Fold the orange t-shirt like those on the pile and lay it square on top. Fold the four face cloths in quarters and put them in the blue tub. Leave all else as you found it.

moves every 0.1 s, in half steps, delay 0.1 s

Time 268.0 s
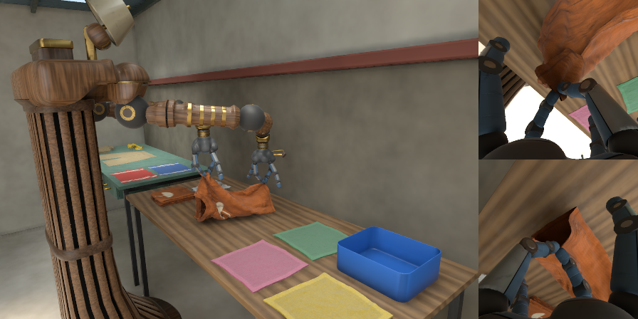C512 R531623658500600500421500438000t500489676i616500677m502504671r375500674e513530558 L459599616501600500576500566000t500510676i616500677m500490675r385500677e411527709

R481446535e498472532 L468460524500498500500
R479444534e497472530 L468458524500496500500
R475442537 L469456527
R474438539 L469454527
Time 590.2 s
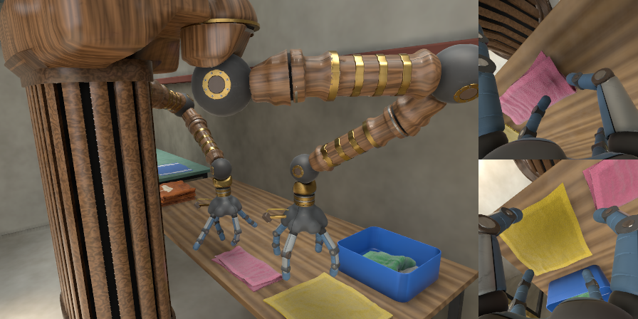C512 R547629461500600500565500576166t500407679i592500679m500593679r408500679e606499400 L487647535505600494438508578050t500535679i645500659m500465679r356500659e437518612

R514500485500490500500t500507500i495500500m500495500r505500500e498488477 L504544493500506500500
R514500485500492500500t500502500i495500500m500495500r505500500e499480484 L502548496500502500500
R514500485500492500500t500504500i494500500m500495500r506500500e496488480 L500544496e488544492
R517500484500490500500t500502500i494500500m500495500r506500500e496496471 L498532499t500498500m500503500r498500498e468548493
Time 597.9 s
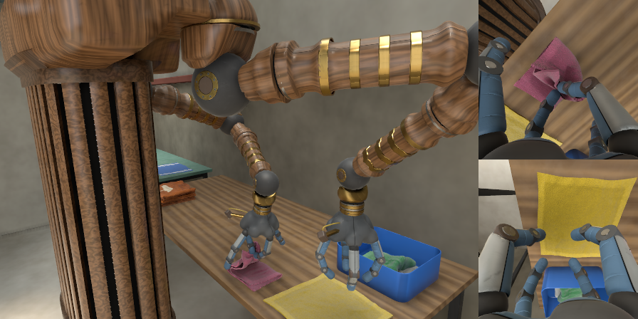C512 R573627439500600500518500598070t500455679i545500679m500545679r455500679e595492360 L512644500486597519443476579000t500512676i615500677m500492673r371500671e493536577

L516512477
L516514477
L515516478
L512518479
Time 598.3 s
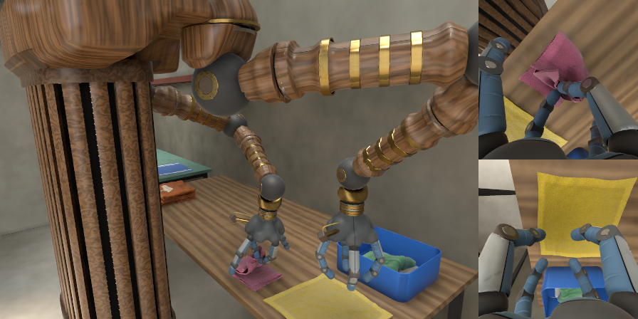C512 R573627439500600500518500598070t500455679i545500679m500545679r455500679e595492360 L516647495486597520443476579000t500512676i615500677m500492673r371500671e497539572

L511522483
L509524486e511508481
L505522489
L502518492
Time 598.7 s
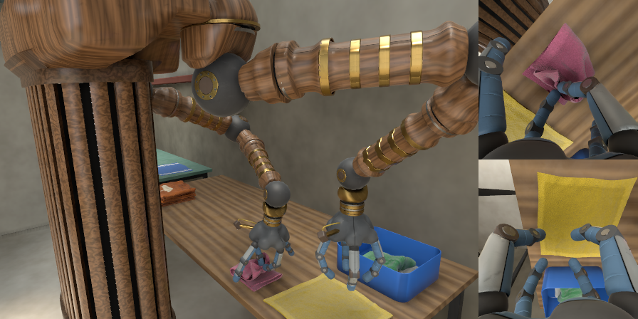C512 R573627439500600500518500598070t500455679i545500679m500545679r455500679e595492360 L519651491486597520443476579000t500512676i615500677m500492673r371500671e499542568

L499510497
L498504499
hold
hold
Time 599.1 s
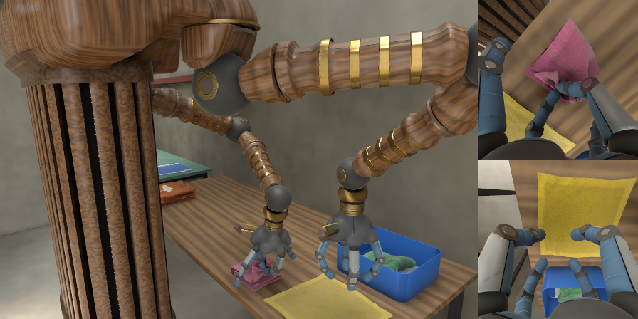C512 R573627439500600500518500598070t500455679i545500679m500545679r455500679e595492360 L520653490486597519443476579000t500512676i615500677m500492673r371500671e500543566

hold
hold
hold
L498500499
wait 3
L500502496
L502506492
L502508492
L503506495t500487492m500516489
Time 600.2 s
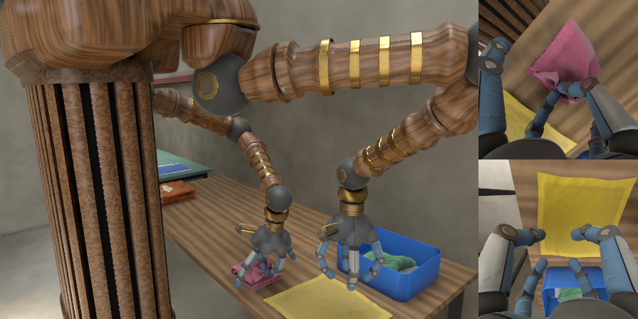C512 R573627439500600500518500598070t500455679i545500679m500545679r455500679e595492360 L520654489486597519443476579000t500512676i615500677m500492673r371500671e500544565

L503504495498500499500m500515490
L504504493495500496500t500488493m500514491
L503504495494500495500t500492496i508500496m500509495r495500497
L503502495494500495500t500502500i520500489m500497501r490500493
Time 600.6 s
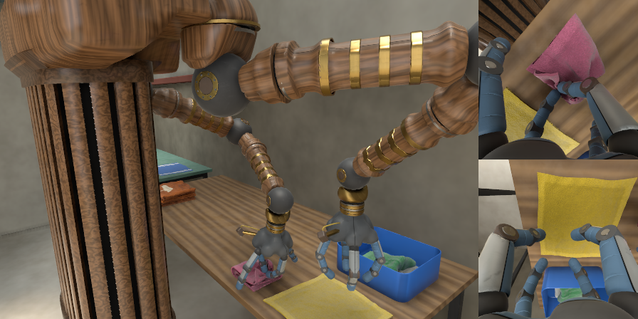C512 R573627439500600500518500598070t500455679i545500679m500545679r455500679e595492360 L522655487487597518443478579000t500512676i615500677m500492673r371500671e500545565

L503502495494500495500t500508503i520500489m500488505r484500487
L501502494494500495500t500508503i521500486m500487506r485500488
L501502494493500496500t500511503i515500489m500485505
L503502495493500496500t500504501m500494502r492500493
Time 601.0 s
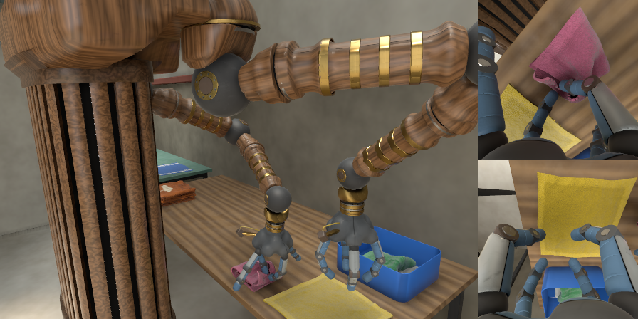C512 R573627439500600500518500598070t500455679i545500679m500545679r455500679e595492360 L523655486490599514442483580015t500518678i636500666m500484677r361500663e498545567

L504500493494500495500t500506500m500493500r497500497
L503500490494500495500t500501499m500499499
L506500487492500494500t500504500i502500498m500495500
L510498485488500492500t500502500m500498500
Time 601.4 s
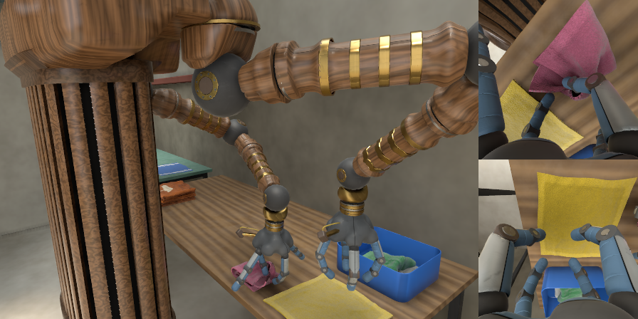C512 R573627439500600500518500598070t500455679i545500679m500545679r455500679e595492360 L524655484493599509442489581030t500525679i644500659m500475679r354500658e496546568

L513496478486500491500t500504500m500496500
L518498473487500489500i503500497m500498500e493504505
L517498475487500489500t500503500m500497500
L511494481488500492500
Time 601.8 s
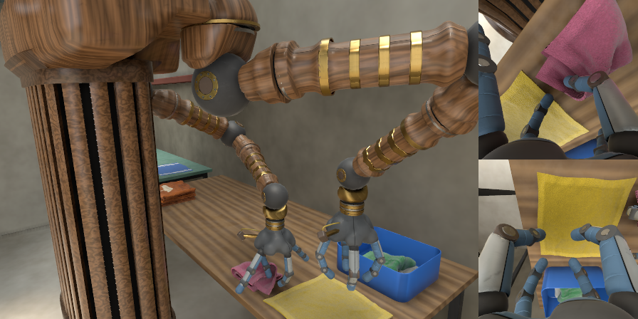C512 R573627439500600500518500598070t500455679i545500679m500545679r455500679e595492360 L528654479500600500442500581036t500528679i644500660m500472679r354500658e494547570

L505486489492500494500
L500476496
L498466499
L498460499
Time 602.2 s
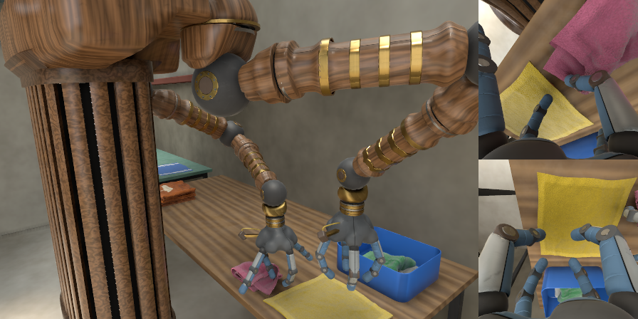C512 R573627439500600500518500598070t500455679i545500679m500545679r455500679e595492360 L530651476504600494442507581040t500530679i644500660m500470679r354500658e493547572

L496464503502500501500
L495470506
L489472513503500504500e504476511
L484474519e502472514
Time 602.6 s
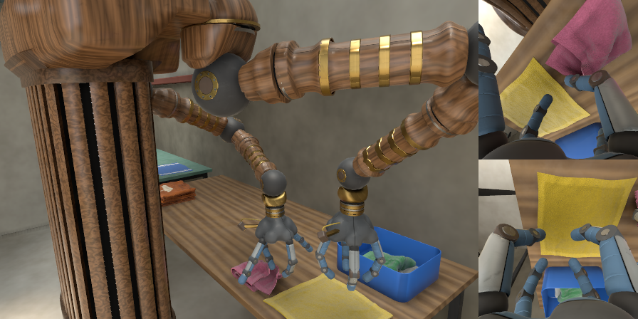C512 R573627439500600500518500598070t500455679i545500679m500545679r455500679e595492360 L530643476504600495442506581040t500530679i644500660m500470679r354500658e493544574

L481474524504500502500e495476520
L477476529e486480524
L473476533502500501500
L469478541503500504500
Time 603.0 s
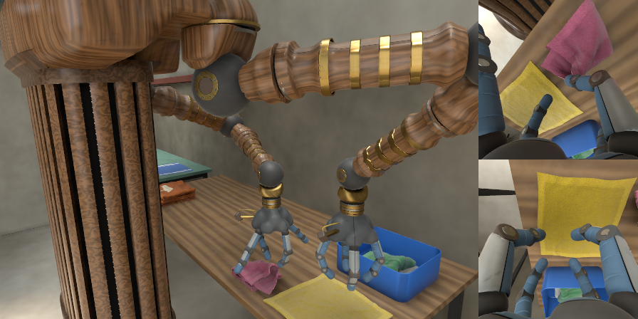C512 R573627439500600500518500598070t500455679i545500679m500545679r455500679e595492360 L526637481502600497442504581040t500530679i644500660m500470679r354500658e492538578

L466480546
L463480549504500502500
L459482553504500502500e465470541
L461484552e463468540
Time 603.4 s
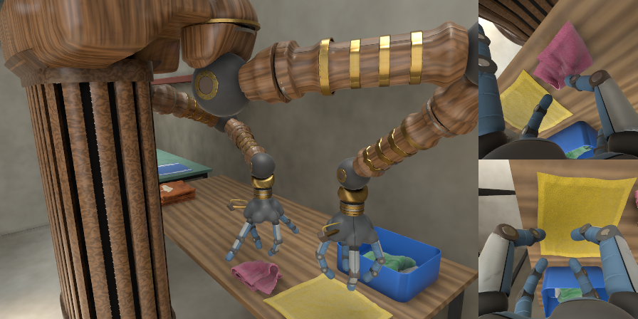C512 R573627439500600500518500598070t500455679i545500679m500545679r455500679e595492360 L519632491501600499442502581040t500530679i644500660m500470679r354500658e485534586

L474492534501500503500
hold
hold
hold
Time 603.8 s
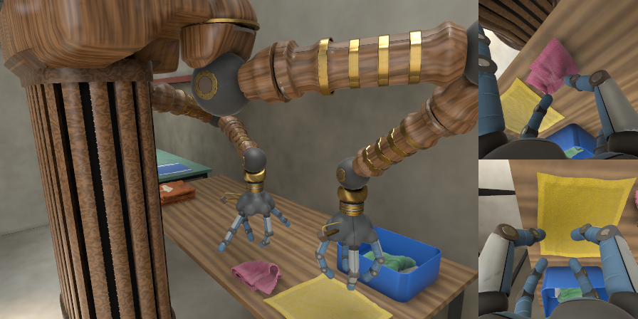C512 R573627439500600500518500598070t500455679i545500679m500545679r455500679e595492360 L514630499500600499442500581040t500530679i644500660m500470679r354500658e479529592

hold
hold
L503504488502500501500t500498499i502500498m500503499r501500501
L509508478502498501500t500495498i499500500m500508497r505500504
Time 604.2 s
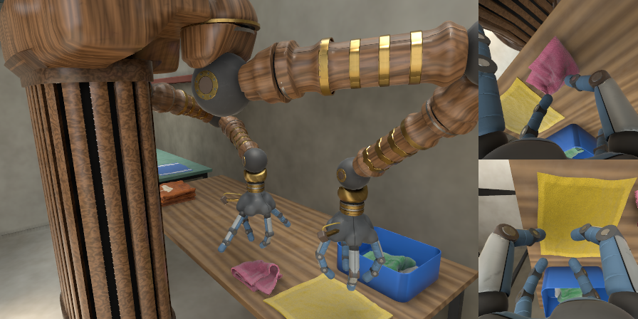C512 R573627439500600500518500598070t500455679i545500679m500545679r455500679e595492360 L514630498500600500442500581040t500530679i644500660m500470679r354500658e480529592

L513512469504498502500t500498499i502500498m500503499r500500501
L515516465504498502500t500501501i505500496m500499501r499500499
L515520460504496502500i503500497
L517524461504496502500i505500496
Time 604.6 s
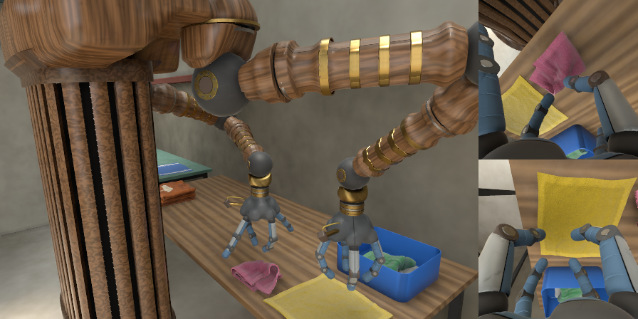C512 R573627439500600500518500598070t500455679i545500679m500545679r455500679e595492360 L517632492498600502441497580033t500527678i642500661m500474678r356500659e486533585

L518528462505496503500i502500498
L516532463505496503500m500499500
L514536467505496503500e534520454
L514538471504498502500
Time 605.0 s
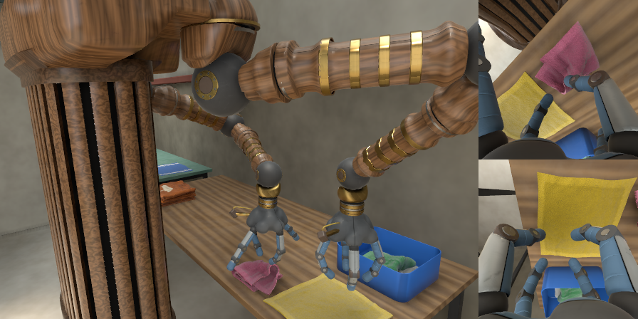C512 R573627439500600500518500598070t500455679i545500679m500545679r455500679e595492360 L521638484495600505438493578037t500529679i646500658m500472679r355500658e494539575

L513540478504498502500
L511542483502498501500
L507546486
L505544489
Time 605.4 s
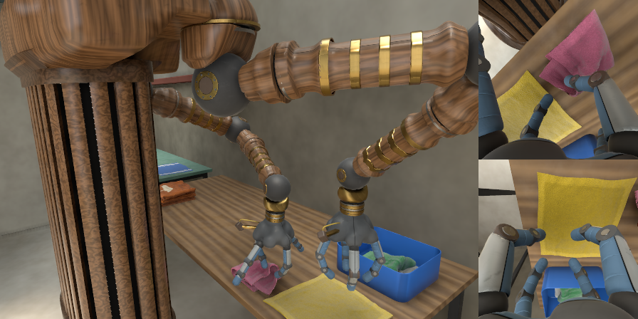C512 R573627439500600500518500598070t500455679i545500679m500545679r455500679e595492360 L524647479493599508437489577038t500529679i646500657m500471679r355500658e499544567

L503526495
hold
L497500501
hold
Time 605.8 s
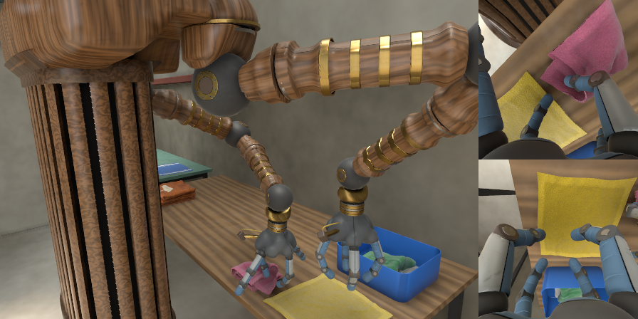C512 R573627439500600500518500598070t500455679i545500679m500545679r455500679e595492360 L525653477493599508437489577038t500529679i646500657m500471679r355500658e499548564

L497502501t500499500m500501500
L498508499
L498516499e503502495
L497522501
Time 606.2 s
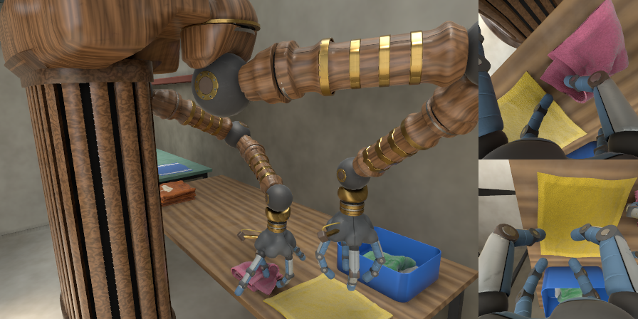C512 R573627439500600500518500598070t500455679i545500679m500545679r455500679e595492360 L525654477493599508437490577037t500528679i646500657m500472679r355500658e499548564

L497524501
L497524501
L497520501t500498500m500502500
L496510503502500501500t500496499i499500501m500505498r501500501
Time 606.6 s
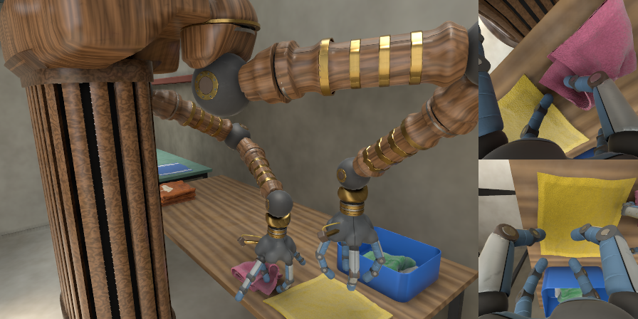C512 R573627439500600500518500598070t500455679i545500679m500545679r455500679e595492360 L525658478493599508437490577036t500528679i646500657m500472679r355500658e498550563

L494504504t500498500i500501500m500502500r499500500
L494504504502500501500t500498499i499500500m500503499
L496502505502500501500t500492496i495500504m500512495r505500504
L495502506504500502500t500485492i492500506m500522488r507500506
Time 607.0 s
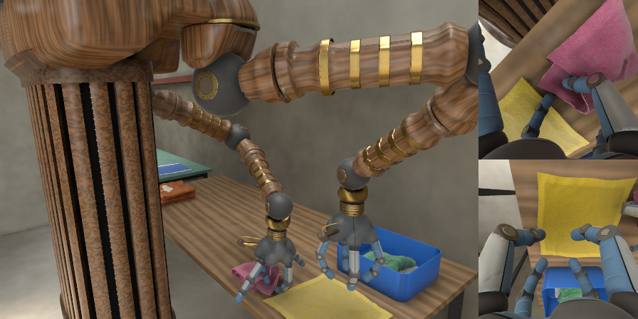C512 R573627439500600500518500598070t500455679i545500679m500545679r455500679e595492360 L525660478493599509437488577029t500524678i645500658m500476678r353500657e498550562

L496502505504500502500t500483490i492500506m500524485r509500507
L496500503503500504500t500488494i492500506m500517490r506500505
L494500504503500504500i492500506m500510494r505500504
L494500504504500502500i492500505r503500502
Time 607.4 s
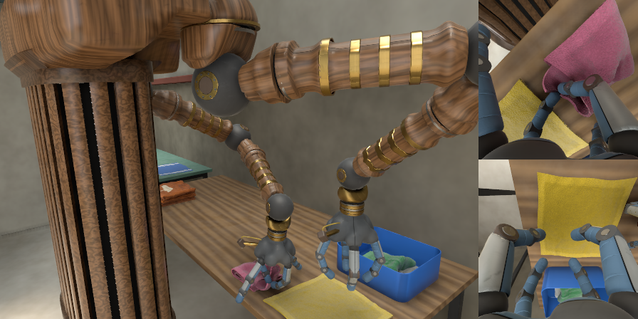C512 R573627439500600500518500598070t500455679i545500679m500545679r455500679e595492360 L524660479490599511437485577001t500513672i637500664m500492670r367500668e499550562

L494502504505500503500t500492496i492500505m500511494
L496502503505500504500t500490495i492500505m500512493r502500501
L496500503505500504500t500489494i493500504m500513493
L496500503506500505500t500488494i493500504m500514492
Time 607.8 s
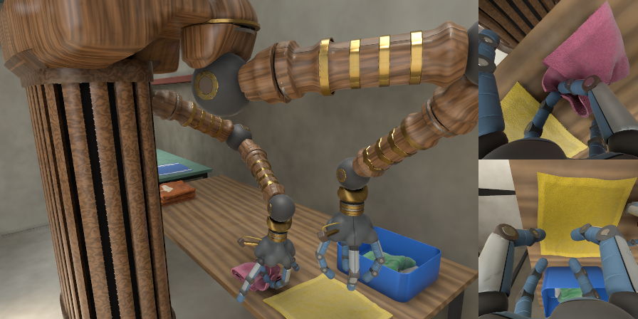C512 R573627439500600500518500598070t500455679i545500679m500545679r455500679e595492360 L523660480488598514438481576001t500513674i628500670m500492671r373500672e500550560

L495502502i492500504
L496502500504500502500t500488493
Li494500503m500515490
Lm500516490
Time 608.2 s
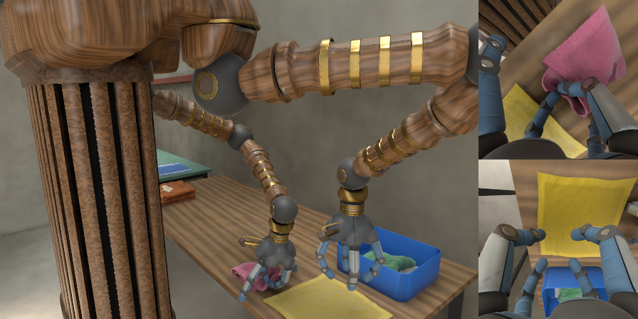C512 R573627439500600500518500598070t500455679i545500679m500545679r455500679e595492360 L523660480485597518438477575000t500512675i619500675m500492672r376500674e502550558

hold
hold
Lt500487492
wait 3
L497500501m500516489
L497492501
L496482503e504486506
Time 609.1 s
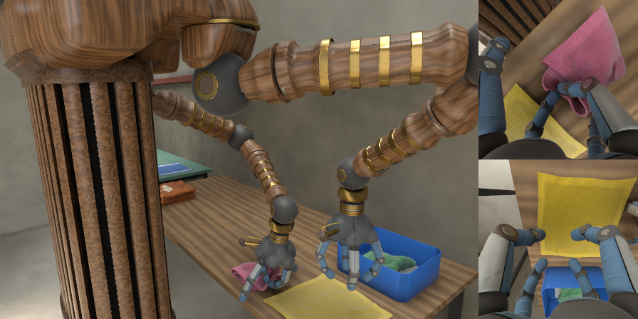C512 R573627439500600500518500598070t500455679i545500679m500545679r455500679e595492360 L523660480485597518438477575000t500512675i616500677m500492673r376500674e502550558

L496476503498500499500e504482511
L494474504
L492470507498500499500
L490466511497500496500
